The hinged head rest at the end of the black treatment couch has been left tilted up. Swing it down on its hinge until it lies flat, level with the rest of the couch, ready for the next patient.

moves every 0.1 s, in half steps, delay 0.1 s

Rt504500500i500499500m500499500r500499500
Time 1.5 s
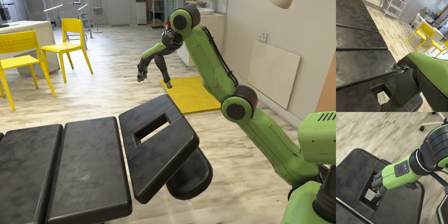C528 R493568430500600500417500556096t515488623i521606624m504606625r487607622e557576402

Rt521512500m500485501r500490501
Rt520521502i501486504m500482501r499482503
Rt516538502i502482504m499485502r497482502
Rt508539498i503482503m499486501r497482501
Rt505543491i501482502m499487501r499482499
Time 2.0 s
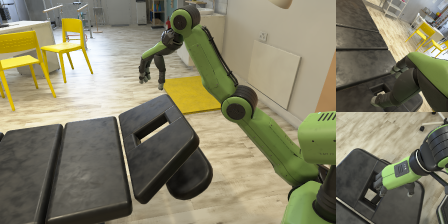C528 R493568430500600500417500556060t536515626i523591628m503589627r486589624e557576402

Rt504541485i499482500m500486500r501483498
Rt501537479i498482499m500487499r502484498
Rt498533475i498482498m501487499r501486498
Rt497524475i499483496m501487498r501488498
Rt497514482i499484495m501487497r501488497
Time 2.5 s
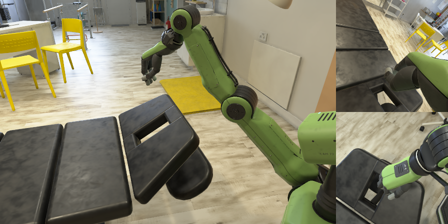C528 R493568430500600500417500556000t539573600i522564628m503568627r486564622e557576402

Rt498506490i499489496m500487496r502488497
Rt498503495m500488496
Ri500496499
R500496500t502502496e500496500
R500486500t510502494e500486500
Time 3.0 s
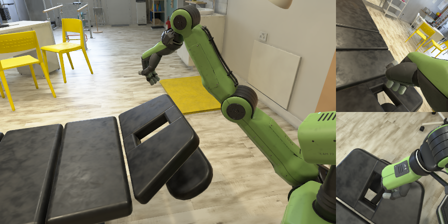C528 R493568430500600500417500556000t537583587i521550623m504551622r488550618e557576402

R500472500t511502493e500474500
R500460500t510503492e502458499
R500450500t508504491e514440491
R500444500t506504491e520430486
R499446498t504503492e514438491
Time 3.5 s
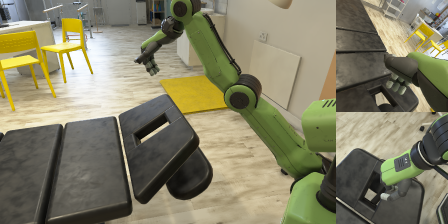C528 R493558430500600500417500556000t551587576i521549623m504550622r488550618e558567402

R497448500t502502495e506448495
R497454500t501502496e500456500
R500452500e500454500
R498452501e502452499
R498452501e502452499
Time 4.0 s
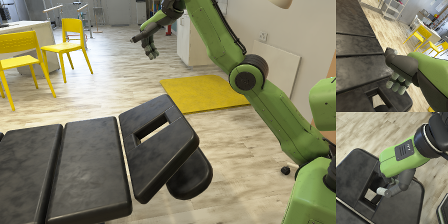C528 R493545430500600501417500556000t555591568i521549623m504550622r488550618e559553401

R498450501e502454499
R498452501e498456501
R500454500e497458503
R500462500e486472509
R500472500e480488514
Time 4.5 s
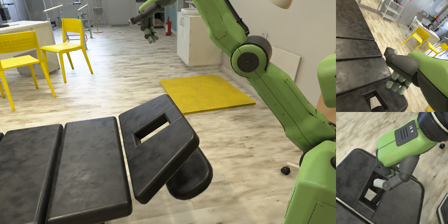C528 R493533430500600500417500556000t555591568i521549623m504550622r488550618e559540401

R498486501e486496509
hold
Rt499500500
hold
hold
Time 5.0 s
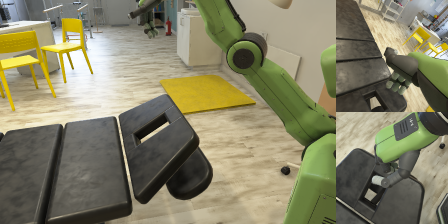C528 R493530430500600500417500556000t554591568i521549623m504550622r488550618e556539403

R494508521501500504500t501500500
R488518546503498510500
R485532571507500518500t501500500
R490540583509502521500
R500550585513504523500
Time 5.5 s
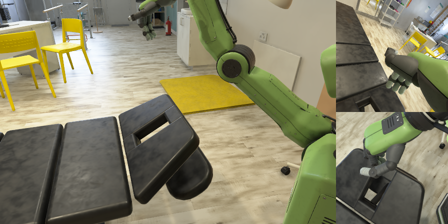C528 R490535441490599503417490555000t555591568i521549623m504550621r488550618e552548410

R510554579515506524500
R521562573516508523500
R527566565518510522500
R534574558516512520500
R537580549516514520500
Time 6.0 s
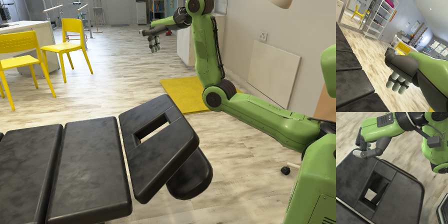C528 R494551460471594519426465557000t555591568i521549623m504550621r488550618e547579425

R538586541515514519500
R539590533517514517500
R536592525515512516500
R532596518515510516500
R525600508517506515500
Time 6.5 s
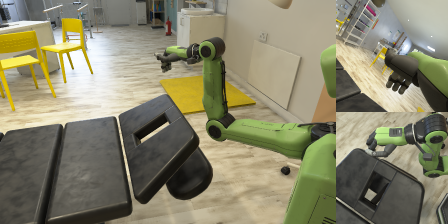C528 R503574470459584536440445559000t555591568i521549623m504550621r488550618e553614433

R520602502517504515500
R513602494517500515500
R507600487515496516500
R501590482513494513500
R498576481512492511500
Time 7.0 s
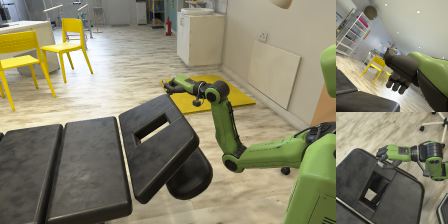C528 R507600469448570548450429549000t555591568i521549623m504550621r488550618e571647428

R496556483509492508500
R497540487507494505500
R497520493
hold
hold
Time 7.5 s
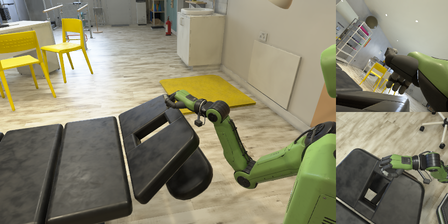C528 R506611466442564550451424542000t555591568i521549623m504550621r488550618e582661420

R500500500500500500500
hold
R500502500
R502516499497500497500
R502530499494500492500
R502536496492500491500
R503536497494500492500
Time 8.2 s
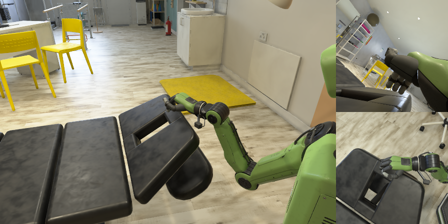C528 R506615466444568548449426544000t555591568i521549623m504550621r488550618e583662419

R511540501496502495500
R521552506499502498500
R527568511500502503500r500494497
R530578512501500504500r501491496
R527584511503498503500r501488495
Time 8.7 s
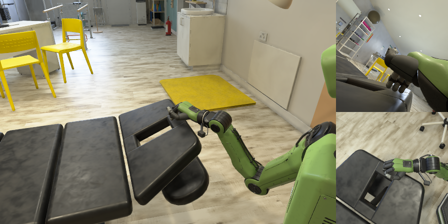C528 R511626466445568548449427545000t555591568i521549623m504550621r488553619e593667417

R526586510503496503500r502488494
R522588508501494504500m501499501r502487494
R518588506501492504500r502487493
R512578506500494503500m501497500r501488493
R508566507498494501500
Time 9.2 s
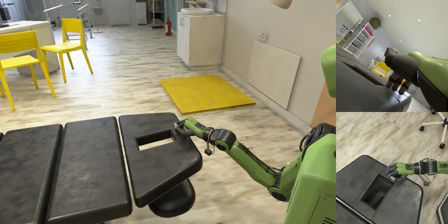C528 R516646468439563548450423538000t555591568i521549623m505551623r487548618e615672414

R504550505498496501500m500497498r503494495
R501538504m499498497r502498498
R499534506496500498500i500500499m499497496r501502501
Rm499494495r501504503
Ri499497498m500492495r501505504
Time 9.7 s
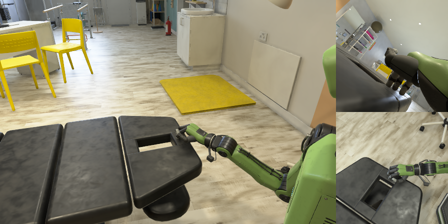C528 R517651468437561547450421535000t555591568i521552623m504553622r487548616e621672412

R499528506i499494497m501489495r502504504
R501522507t506495505i500510502m501507503r500517504
R500492510496504498500t513482519i500527502m501524504r499520502
R502454512497506500500t508462537i500538501m504538503r499525502
R504410505500506503500t484440548i500539499m503537501r500524501
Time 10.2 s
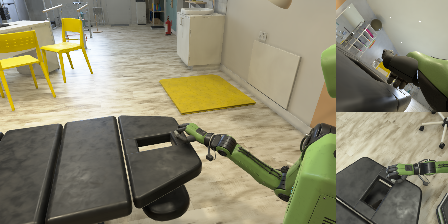C528 R517650469438562547450422537000t564582578i521568625m503567625r488567622e621672412

R511394501503508503500t456425540i500528499m502527499r500529500
R514392504503510503500t452433521i501519499m500520500r500526500
R518394506503512503500t466455504m499511500r500518499
R523396507503512503500i500503500r500510499
R528402509504512505500t495492498r500505499
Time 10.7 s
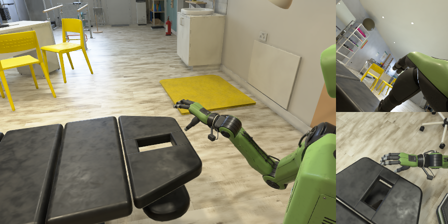C528 R520623470440560553456420540096t518492625i521606624m505606625r487603622e613666423

R523420510503512503500
R519442508501510502500
R511468504t499500500
hold
hold
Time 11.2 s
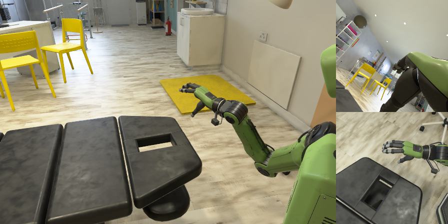C528 R525607472443558559460418542096t515488623i521606624m504606625r487607621e607659433

hold
hold
hold
hold
hold
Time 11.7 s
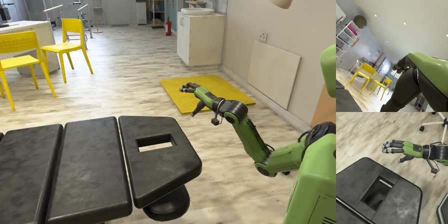C528 R525607472443558559460418542096t515488623i521606624m504606625r487607621e607659433

hold
hold
hold
hold
hold
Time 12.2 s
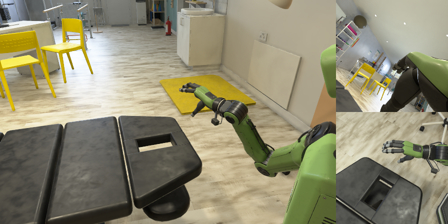C528 R525607472443558559460418542096t515488623i521606624m504606625r487607621e607659433

done
